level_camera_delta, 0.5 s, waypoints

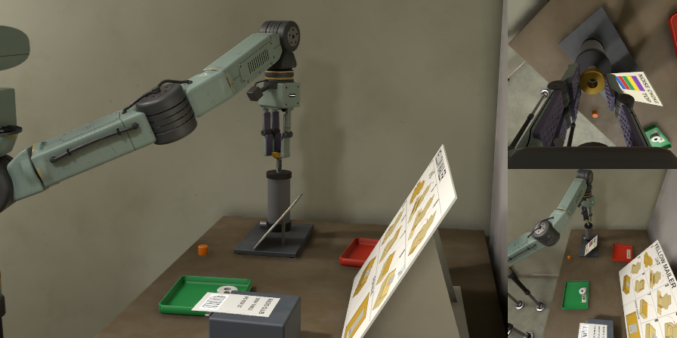R 55 294 1737, 0 100 -1, 64 0 -77, 29. Base. Camera 1313, 0 19 98, 100 0 0

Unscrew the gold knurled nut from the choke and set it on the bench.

R496493499500501500491
